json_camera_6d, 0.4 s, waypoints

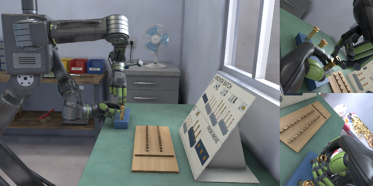R -84 40 1241, -4 98 21, 10 22 -97, 10, tips 14 32 124, 25 59 126, 7 56 125, -9 40 58, -21 40 53. L -90 79 1252, 97 20 -16, -21 22 -95, 12, tips 16 -32 124, 24 -59 126, 6 -59 125, -10 -43 56, -22 -42 51. Base. Camera 441, 2 -97 -23
{"right": {"position": [-0.084, 0.040, 1.241], "rotation": [0.994, 0.017, 0.111, 0.105, 0.215, -0.971], "gripper": 0.010, "thumb": [0.014, 0.032, 0.124], "index": [0.025, 0.059, 0.126], "middle": [0.007, 0.056, 0.125], "ring": [-0.009, 0.040, 0.058], "little": [-0.021, 0.040, 0.053]}, "left": {"position": [-0.090, 0.079, 1.252], "rotation": [0.155, -0.954, -0.255, -0.209, 0.221, -0.953], "gripper": 0.012, "thumb": [0.016, -0.032, 0.124], "index": [0.024, -0.059, 0.126], "middle": [0.006, -0.059, 0.125], "ring": [-0.010, -0.043, 0.056], "little": [-0.022, -0.042, 0.051]}, "base": [0.000, 0.000, 0.000]}

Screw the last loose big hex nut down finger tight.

{"right": {"position": [-0.082, 0.040, 1.241], "rotation": [0.736, 0.184, -0.652, -0.676, 0.134, -0.725], "gripper": 0.000, "thumb": [0.019, 0.053, 0.117], "index": [0.022, 0.045, 0.121], "middle": [0.006, 0.048, 0.120], "ring": [-0.010, 0.042, 0.056], "little": [-0.021, 0.041, 0.051]}, "left": {"position": [-0.090, 0.080, 1.250], "rotation": [0.157, -0.953, -0.258, -0.211, 0.223, -0.952], "gripper": 0.000, "thumb": [0.016, -0.048, 0.119], "index": [0.021, -0.046, 0.121], "middle": [0.006, -0.052, 0.122], "ring": [-0.010, -0.043, 0.055], "little": [-0.021, -0.041, 0.052]}, "base": [0.000, 0.000, 0.000]}
